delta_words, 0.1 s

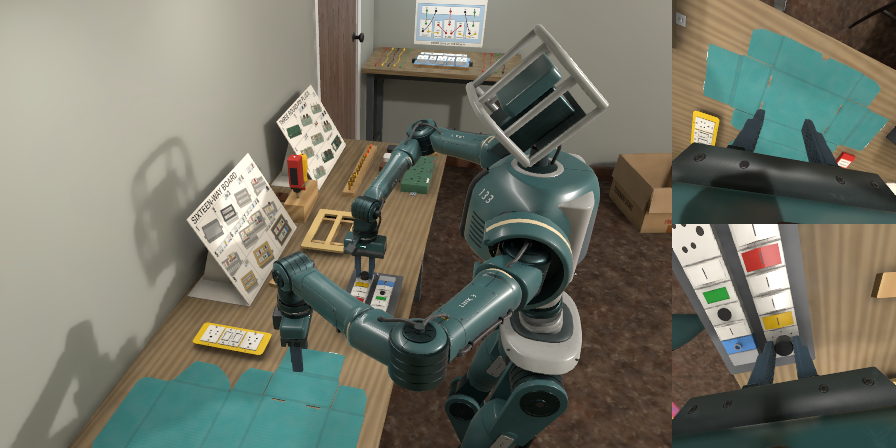R 65 977 1302, 0 100 0, -97 0 25, 25. L -85 836 846, 1 100 1, -10 1 -99, 53. Base. Camera 1047, -1 53 85, 100 2 0

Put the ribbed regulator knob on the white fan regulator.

R right 1 open 15 L right 0 close 1 B500500500
